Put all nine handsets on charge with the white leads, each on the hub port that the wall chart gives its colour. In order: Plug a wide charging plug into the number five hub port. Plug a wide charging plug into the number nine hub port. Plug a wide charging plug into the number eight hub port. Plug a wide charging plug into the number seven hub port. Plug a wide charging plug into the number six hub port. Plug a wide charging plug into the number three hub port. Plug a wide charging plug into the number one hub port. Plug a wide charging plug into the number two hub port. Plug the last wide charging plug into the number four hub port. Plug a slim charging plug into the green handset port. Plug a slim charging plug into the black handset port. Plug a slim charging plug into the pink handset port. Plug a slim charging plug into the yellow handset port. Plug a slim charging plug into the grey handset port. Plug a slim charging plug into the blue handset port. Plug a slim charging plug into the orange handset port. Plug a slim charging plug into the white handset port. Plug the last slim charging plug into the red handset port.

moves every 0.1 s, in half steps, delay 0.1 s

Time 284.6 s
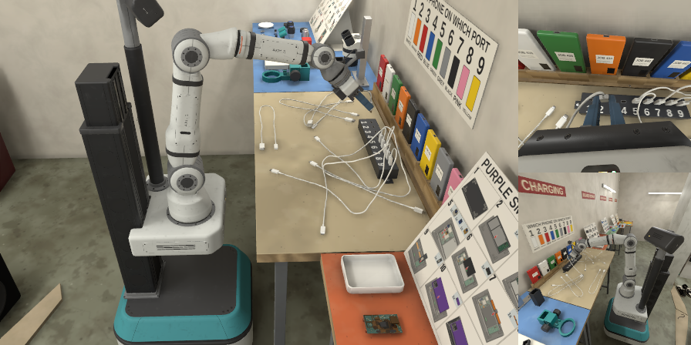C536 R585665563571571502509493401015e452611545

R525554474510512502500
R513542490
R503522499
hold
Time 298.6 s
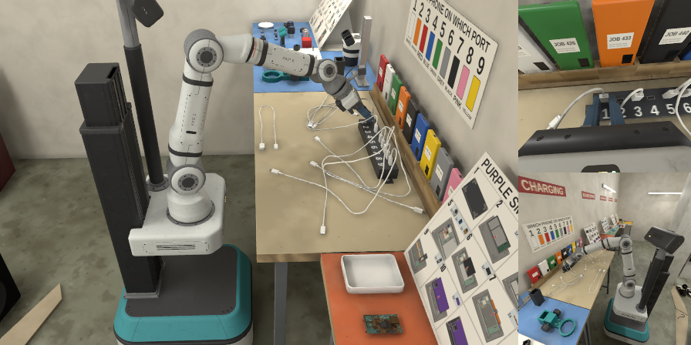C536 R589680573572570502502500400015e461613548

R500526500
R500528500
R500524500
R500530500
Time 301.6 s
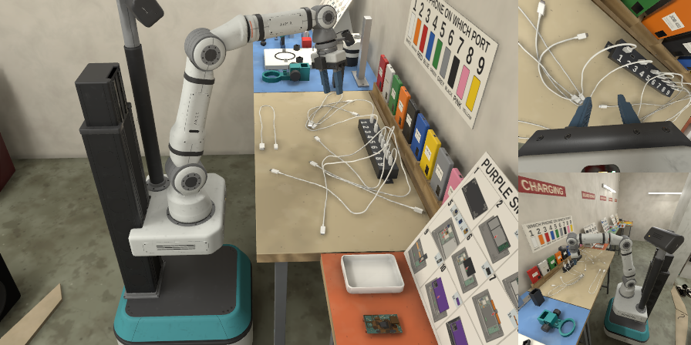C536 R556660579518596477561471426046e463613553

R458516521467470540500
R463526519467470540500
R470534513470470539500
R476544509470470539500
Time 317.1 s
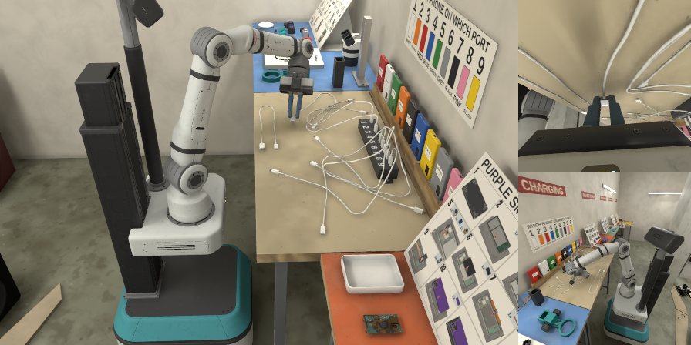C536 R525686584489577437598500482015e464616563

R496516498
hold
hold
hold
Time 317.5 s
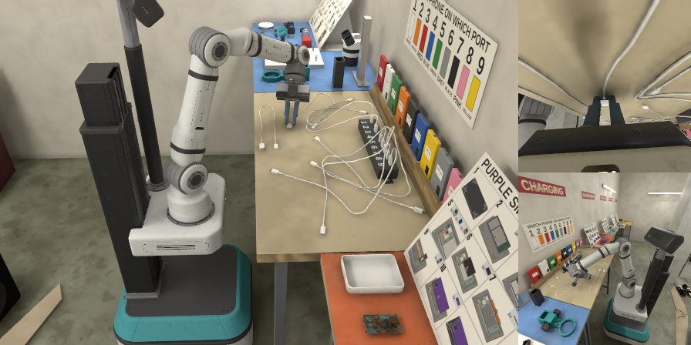C536 R524690582488576437598500482015e464615563

R500500500500500500531
hold
hold
hold
hold
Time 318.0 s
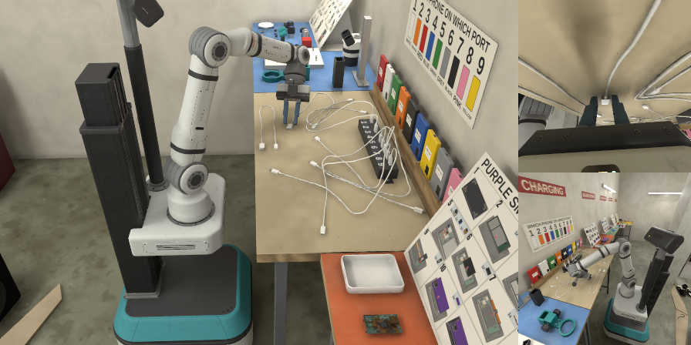C536 R524690582488577437598500482029e464615563

hold
hold
hold
R500490500
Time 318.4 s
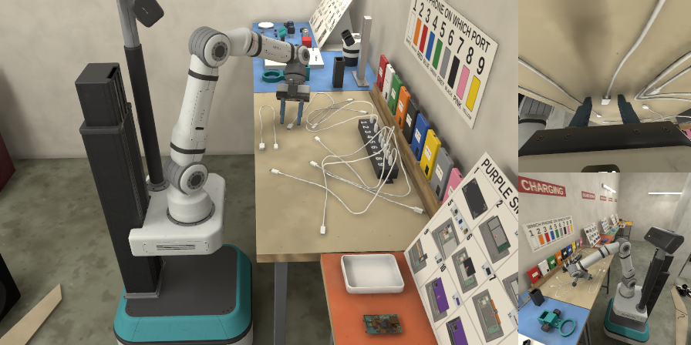C536 R524690582488577437598500482046e464615563

R500474500
R500472500
R500484500
hold
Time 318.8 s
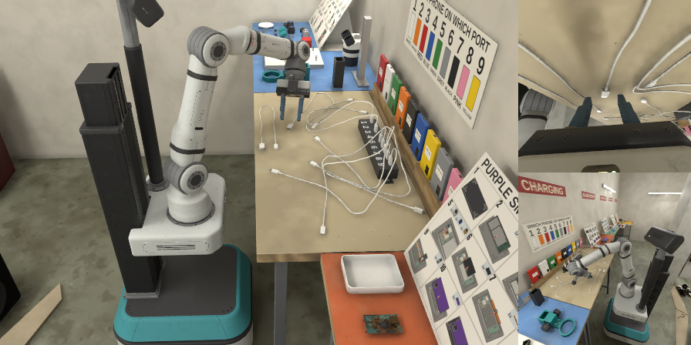C536 R524686582488577437598500482046e463615562

hold
hold
R499502497498504499477
R499502493495514502500
R500504491492520503500
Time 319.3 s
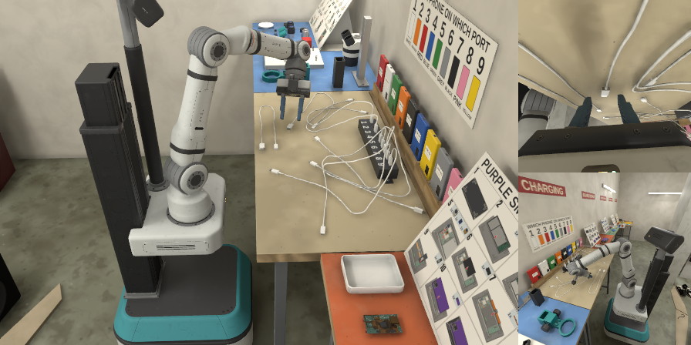C536 R523686582487576436598500480043e463615562

R500506489490520502500
R498504490490520502500
R499504493493516501500
R500508496
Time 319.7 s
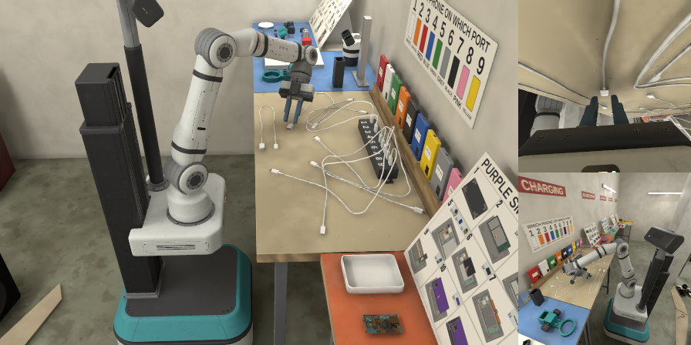C536 R524687580475571434594500465023e468617564

R499510497
R498512499
R500512500
R500510500
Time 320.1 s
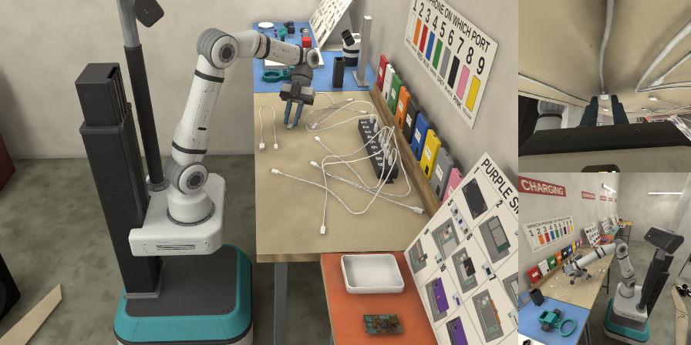C536 R523690580475571434593500464023e469617565

R500510500
R500512500
R500500500
hold
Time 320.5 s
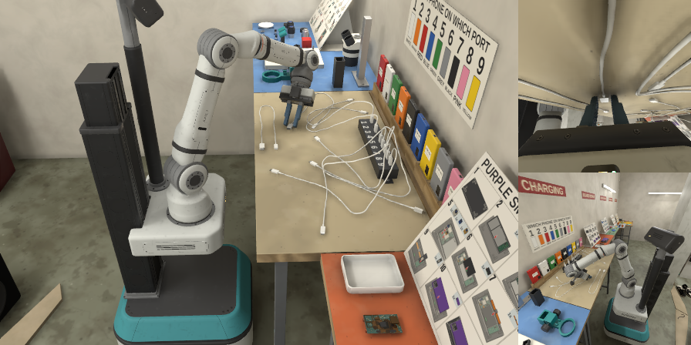C536 R523691580475571434593500464023e469618565

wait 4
R500500500500500500477
hold
hold
hold
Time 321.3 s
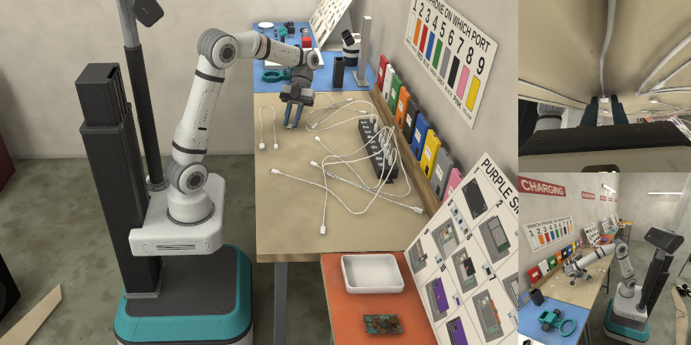C536 R523691580475571434593500464016e469618565

hold
hold
R500498500
R500488500
R500474500
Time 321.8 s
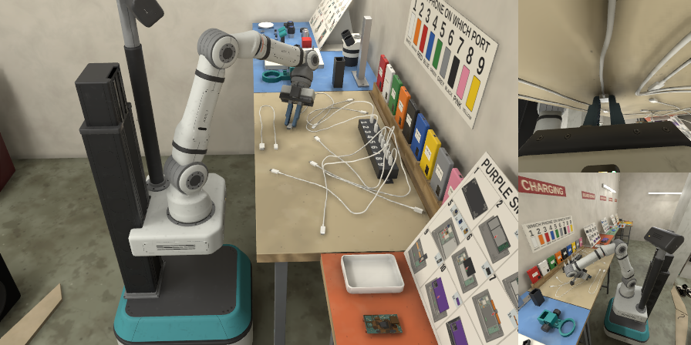C536 R523690580475571434593500464015e469618565

R500478500
R500490500
hold
hold
R503476499500502500500
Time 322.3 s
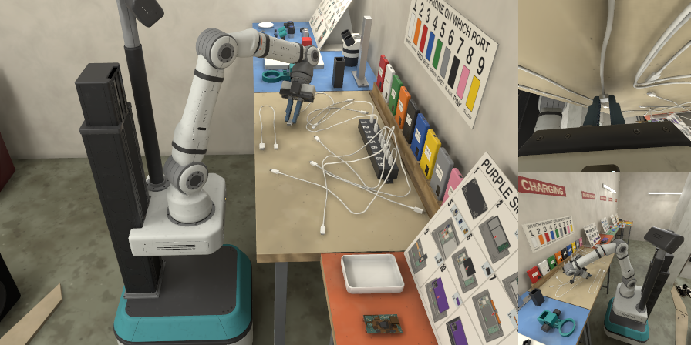C536 R523687580475571434593500464015e468617564

R508450497503504497500
R527426494512510483500
R546416490519518471500
R557426484525526463500
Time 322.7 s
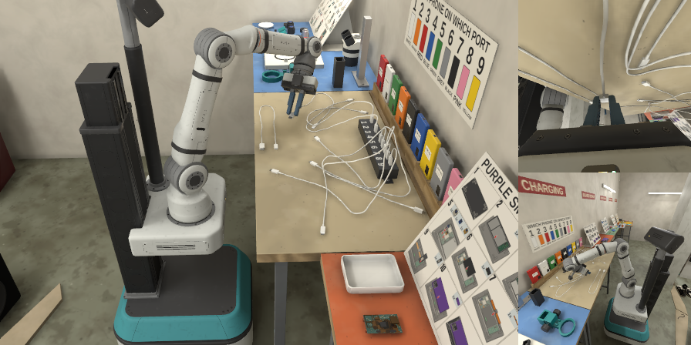C536 R526678579476575438592497461015e467616562

R560446483528528458500
R562464484529530454500
R563472482529530454500
R565480483531530455500
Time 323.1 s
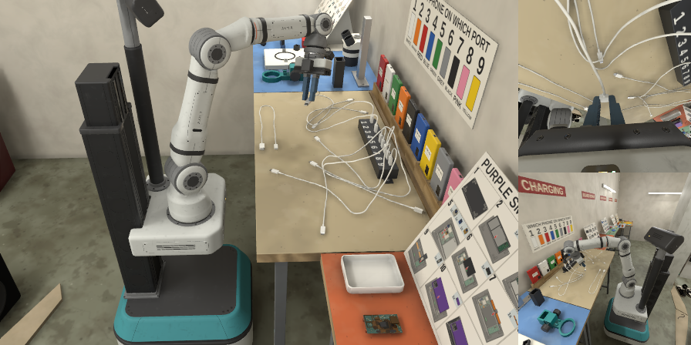C536 R539665576490590459578482441015e464614556

R563486482531528455500
R563490482529530454500
R563494482529530454500
R562498484532530453500
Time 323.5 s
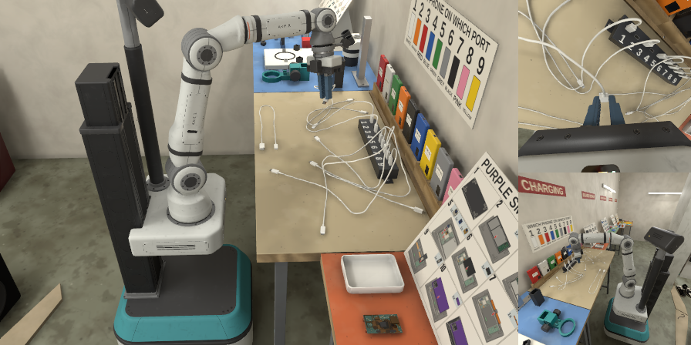C536 R552661572514597480555476420015e459612550

R560502483532528453500
R559506485529528454500
R561510486529530454500
R567518486531530455500
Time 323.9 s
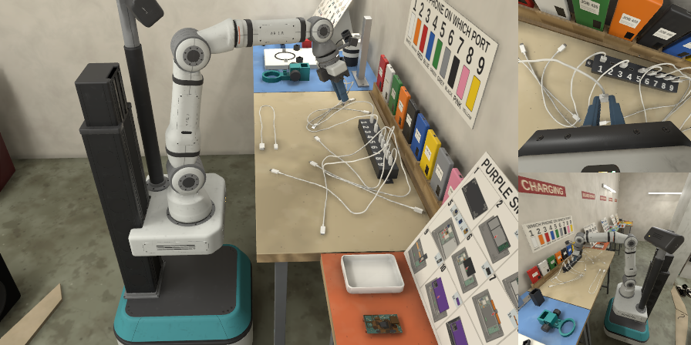C536 R566661569543590495528482406015e452611546

R574526487530528457500
R580542487522522466500
R576556492514514478500
R552558497508506488500
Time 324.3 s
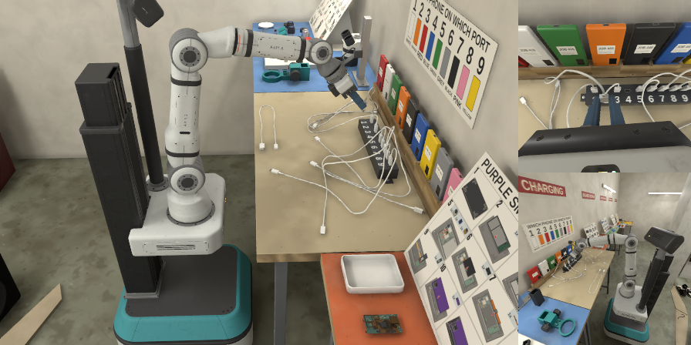C536 R581666566567574501505497400015e452611545

R524548500
R506526501
R502512501
hold
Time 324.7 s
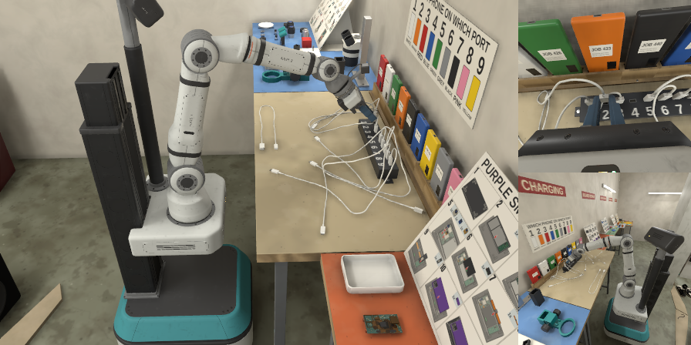C536 R589675565571570502502501400015e459612546

hold
R500502500
R500502500
R500506500
R502510501
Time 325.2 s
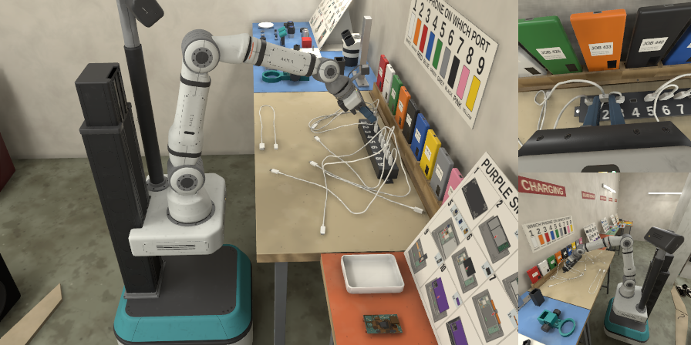C536 R589676565571571502502500400015e459612546

R502512501
R500512500
R500512500
R500514500
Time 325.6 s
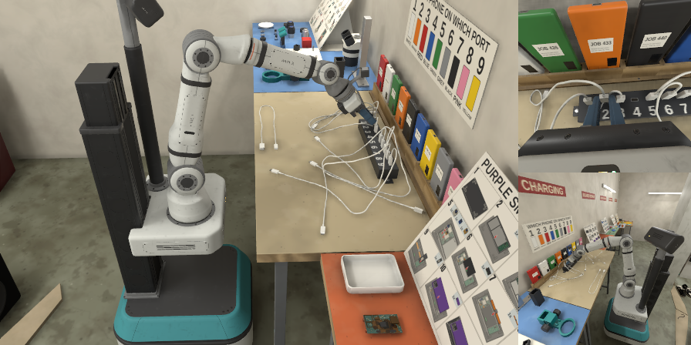C536 R589678566571570502502500400015e460612546

R500516500
R499520502
R501524503
R503528503
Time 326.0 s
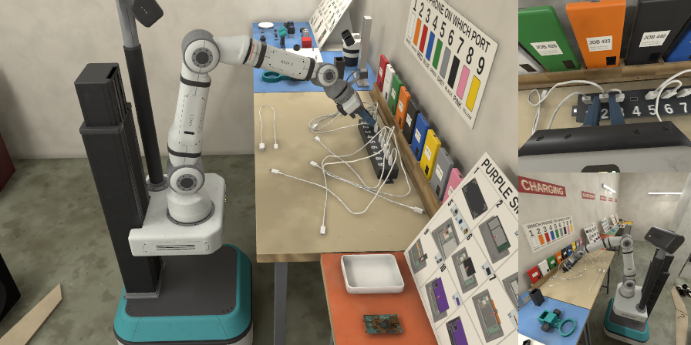C536 R589679565572569501502500400015e459612546

R503532503
R504502502501500503500
hold
R504502502500500504500
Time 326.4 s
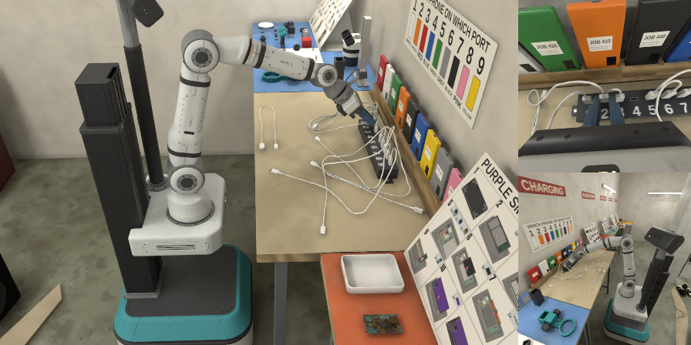C536 R589679565572569502502500400015e459612546

R500502500
hold
hold
R499492502501500503500
R498482504500500504500
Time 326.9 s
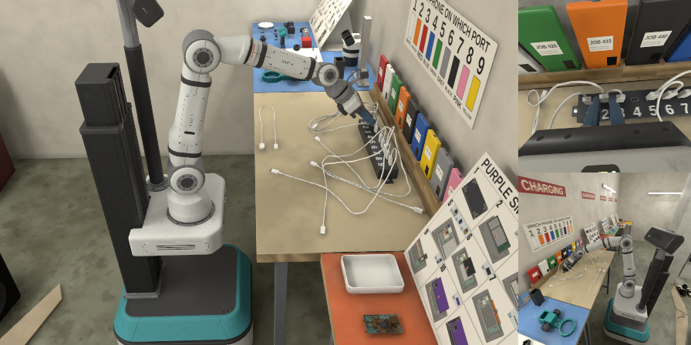C536 R589679565572570502502500400015e460612546

R498484504
hold
hold
hold
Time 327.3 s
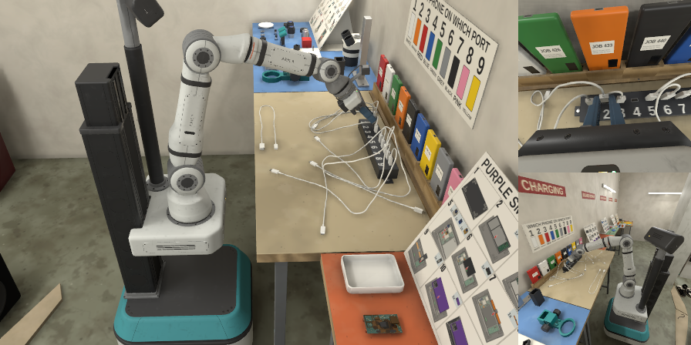C536 R589677566570571502502500400015e460612546

R503496508
R504492515
R502494514
R500498504
R500500491
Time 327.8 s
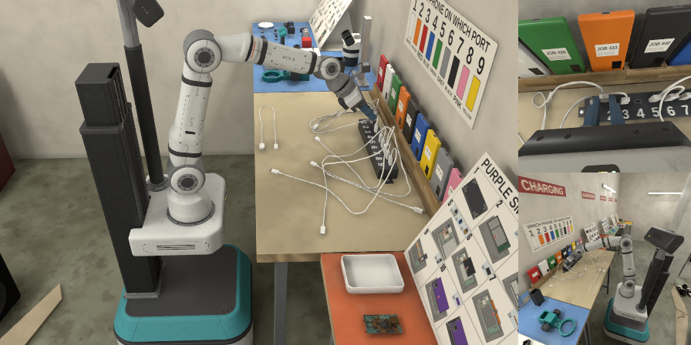C536 R589676568570571501502500400015e460612547

R497500483
hold
R498500495
hold
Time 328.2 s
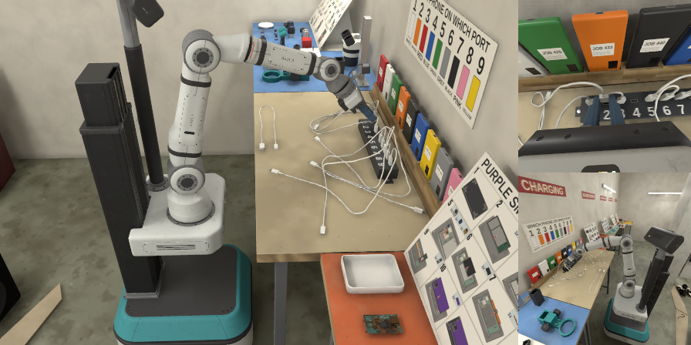C536 R589675566570571502502500400015e459612546

hold
hold
R501502498501502494500
R503502499500504489500
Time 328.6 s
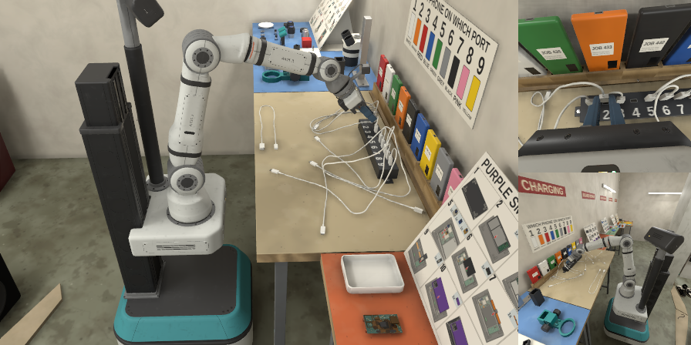C536 R589676566571571501502500400015e459612546

R502502501501502492500
hold
hold
hold
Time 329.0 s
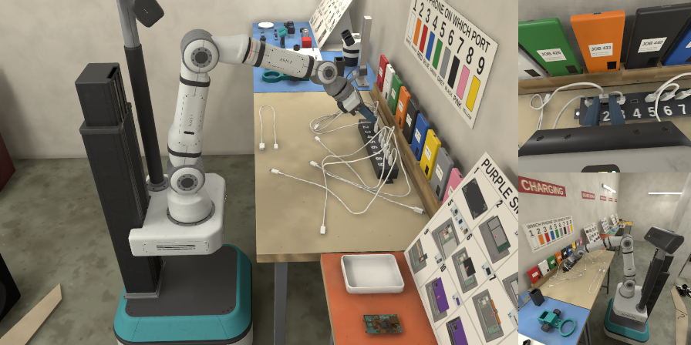C536 R589676566574567501501501400015e458612546

R498500499
R498504499
R498508499
R500512500
R500512500
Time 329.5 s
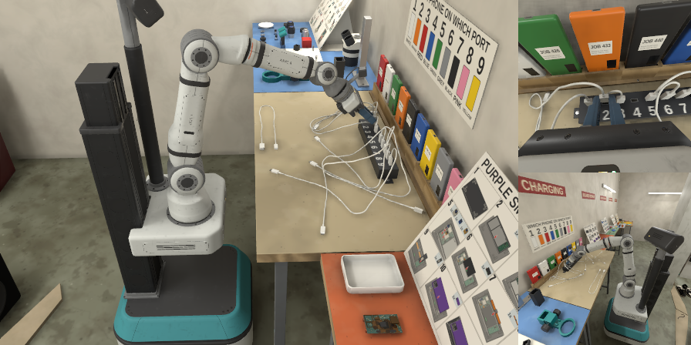C536 R589677566574567501501501400015e458612546

R499512502
R499510502
R502512501
R500514500
